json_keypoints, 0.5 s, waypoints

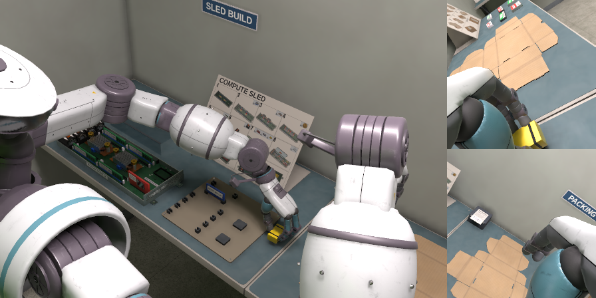R 429 -545 531, 0 0 -100, 100 0 0, 119, tips 21 -14 152, 30 130 154, 6 130 155. L 690 -211 44, 0 0 -100, -9 100 0, 26, tips 22 -34 153, 34 -80 155, 9 -81 154. Base. Camera -206 -756 1133, 60 52 -60, 67 -75 2
{"right": {"points": [429.5, -545.0, 651.0, 359.8, -545.3, 531.1, 498.8, -545.3, 530.8], "thumb": [21.3, -13.6, 151.9], "index": [29.9, 129.6, 153.6], "middle": [5.8, 130.3, 154.5]}, "left": {"points": [689.4, -210.9, 164.0, 687.5, -188.2, 44.0, 691.9, -234.2, 44.1], "thumb": [21.5, -34.1, 152.8], "index": [33.9, -80.5, 154.6], "middle": [8.8, -80.8, 154.2]}, "base": [0.0, 0.0, 0.000]}

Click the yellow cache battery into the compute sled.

{"right": {"points": [429.4, -544.8, 651.0, 359.6, -545.2, 531.2, 498.6, -545.1, 530.9], "thumb": [21.2, -13.5, 151.9], "index": [30.0, 129.5, 153.6]}, "left": {"points": [635.8, -33.6, 188.1, 626.9, -20.9, 68.1, 645.9, -46.0, 68.1], "thumb": [23.6, -57.6, 146.0], "index": [32.4, -68.1, 151.2], "middle": [8.1, -69.8, 150.0]}}
